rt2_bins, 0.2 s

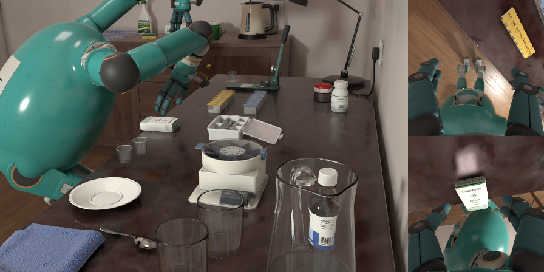R 227 -370 79, -28 34 -90, -80 -59 3, 93, tips 0 -56 146, 12 54 147, -12 54 147. L 438 -33 227, 0 0 -100, 0 -100 0, 126, tips 0 75 145, 12 -74 147, -12 -74 147. Camera -310 -1605 453, 44 84 -33, 88 -47 -3

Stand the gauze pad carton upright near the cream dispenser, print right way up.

0 126 130 123 131 125 148 66 128 128 128 128 128 128 128 128 128 128 128 128 128 128 128 0 128 128 128 128 128 128 128 128 128
